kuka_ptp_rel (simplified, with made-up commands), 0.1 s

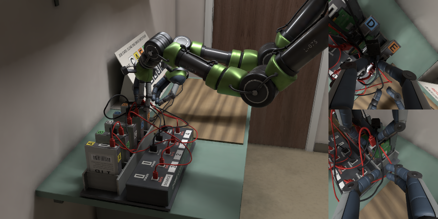R joints -3 25 75 59 -101 36, 667 -23 155, 46 57 -69, 78 -62 1, 12, tips 0 -15 145, 12 14 147, -12 14 147. L joints -15 32 76 15 -66 139, 727 44 173, 22 12 -97, 64 -77 5, 13, tips 0 -4 138, 12 -17 145, -12 -51 147. Torso joints 719. Base. Camera 318 1143 690, 24 -87 -43, -96 -26 -2

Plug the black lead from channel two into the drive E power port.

R: PTP_REL {A1 -0.10, A2 0.20, A3 -0.53, A4 -0.06, A5 0.25, A6 -0.23}
R: GRIP(12.8)
L: PTP_REL {A1 0.00, A2 0.03, A3 -0.06, A4 0.01, A5 0.02, A6 -0.01}
L: GRIP(12.7)
L: SET_index({index_x 0.0, index_y 0.5, index_z 0.9})
